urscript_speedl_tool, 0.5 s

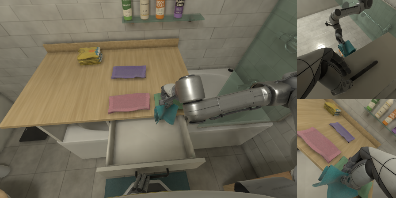R 85 510 365, 1 100 -4, -26 5 97, 4, tips 17 41 134, 25 61 135, 7 63 136, -11 56 132. L -14 745 84, 25 55 80, -16 83 -53, 17, tips 16 -34 133, 25 -67 135, 6 -69 134, -11 -67 131. Base. Head -5 52. Camera 1515, 0 79 61, 100 0 0

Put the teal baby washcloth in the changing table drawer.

speedl(in_tool([0.006, -0.046, 0.032, 0.05, 0.01, 0.10]), a=5) # right
rq_move(255) # right
set_thumb([0.000, 0.000, 0.000]) # right
set_index([0.000, 0.000, 0.000]) # right
set_middle([0.000, 0.000, 0.000]) # right
set_ring([0.000, 0.000, 0.000]) # right
speedl(in_tool([-0.110, -0.062, -0.111, -0.42, 0.25, 0.22]), a=5) # left
rq_move(174) # left
set_thumb([-0.003, 0.015, 0.001]) # left
set_index([0.000, -0.013, -0.001]) # left
set_middle([-0.001, -0.009, 0.001]) # left
set_ring([0.000, -0.008, 0.000]) # left
set_base([0.000, 0.000, 0.000])
set_head([0.00, 0.00])
